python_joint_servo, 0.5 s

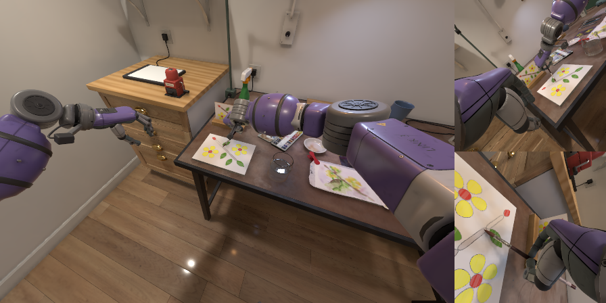R joints 105 31 -96 66 41 -47 23, 710 -226 65, 19 -47 -86, 90 43 -4, 0, tips 17 37 106, 19 54 108, 6 45 63, -10 43 56. L joints 83 38 -39 80 89 -66 -39, 619 131 189, 13 -25 -96, -45 85 -28, 32, tips 15 -23 124, 21 -70 126, 4 -70 125, -13 -71 122. Torso joints 392. Base. Camera 176 -22 522, 66 -19 -72, -28 -96 0
right.servo_j([1.830, 0.543, -1.670, 1.146, 0.710, -0.828, 0.396])
right.gripper.move(0.000)
right.move_thumb(0.017, 0.037, 0.106)
right.move_index(0.019, 0.054, 0.108)
right.move_middle(0.006, 0.045, 0.063)
right.move_ring(-0.010, 0.043, 0.056)
left.servo_j([1.455, 0.655, -0.684, 1.399, 1.553, -1.145, -0.689])
left.gripper.move(0.032)
left.move_thumb(0.015, -0.023, 0.124)
left.move_index(0.021, -0.070, 0.126)
left.move_middle(0.004, -0.070, 0.125)
left.move_ring(-0.013, -0.071, 0.122)
torso.move(0.392)
base.move(0.000, 0.000, 0.000)

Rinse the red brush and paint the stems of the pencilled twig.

right.servo_j([1.806, 0.707, -1.662, 1.424, 0.613, -0.912, 0.502])
right.move_thumb(0.018, 0.048, 0.101)
right.move_index(0.022, 0.041, 0.097)
left.servo_j([1.455, 0.655, -0.685, 1.399, 1.552, -1.145, -0.688])
left.move_thumb(0.015, -0.024, 0.124)
